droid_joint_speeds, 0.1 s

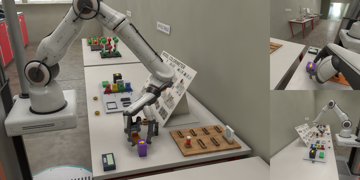R joints 17 34 105 -62 93 165, 432 -303 53, -1 -50 -87, -100 2 0, 24, tips 22 35 176, 21 98 178, 9 61 104, -14 58 90, -30 56 83. Torso joints 471. Base. Camera 245 -1022 592, 21 89 -40, 97 -23 -1

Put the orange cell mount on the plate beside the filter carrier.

[-0.09, -0.28, 0.05, -0.04, 0.29, -0.20, 0.83, 0.000, 0.000, 0.000, 0.000, 0.000, 0.000, 0.003, 0.007, 0.012, 0.000, 0.002, 0.011, -0.001, -0.015, 0.009, 0.000, 0.000, 0.000, 0.00]
